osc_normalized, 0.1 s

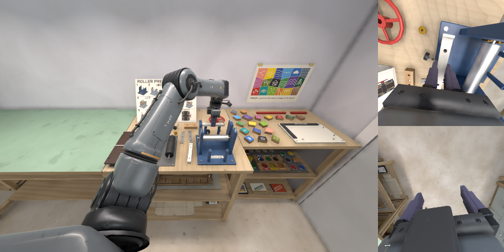R 420 -330 260, 0 0 -100, 0 -100 0, 94. L 407 744 119, 0 0 -100, -12 -99 0, 19. Base. Head 83 36. Camera 171 87 603, 10 80 -59, 99 -12 0

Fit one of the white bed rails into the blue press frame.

[0.000, 0.000, 0.000, 0.000, 0.000, 0.000, -1.00, 0.001, 0.004, -0.003, 0.000, 0.000, 0.000, 0.99, 0.000, 0.000, 0.000, 0.000, 0.000]
